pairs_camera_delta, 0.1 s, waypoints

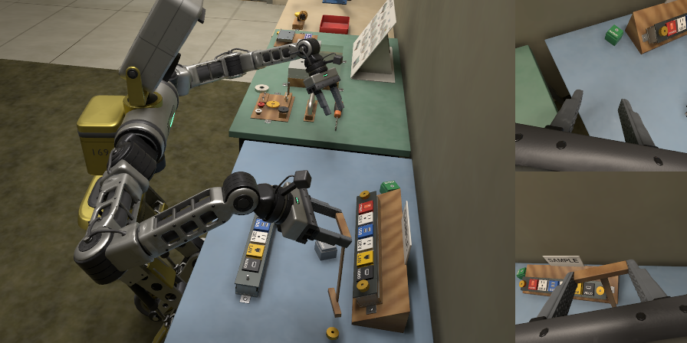R 155 105 937, 89 32 33, 10 58 -81, 71. L 244 -202 1569, 40 91 6, -76 37 -54, 51. Base. Camera 1747, 1 -81 -58

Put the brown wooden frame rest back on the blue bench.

R: position x=-10 y=-66 z=+66 rotation rx=-3.0 ry=-36.6 rz=-16.9 grip=-21 | L: position x=+0 y=+0 z=+0 rotation rx=+0.1 ry=+0.9 rz=+0.3 | base forward=+0 left=+0 turn_left=+0.0
